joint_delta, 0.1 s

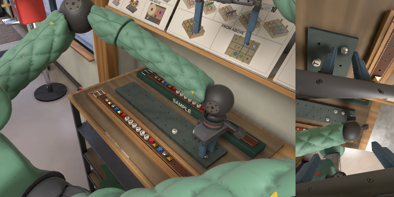R joints 4 134 29 106 142 -101 32, 509 -389 460, 0 0 -100, 0 -100 0, 110. L joints 123 -15 -105 90 -56 69 -19, 504 -415 60, 0 0 -100, -92 40 0, 33. Torso joints 489. Camera -80 -501 683, 71 37 -59, 47 -88 1

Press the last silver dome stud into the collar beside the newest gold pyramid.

L500499500500499499500500
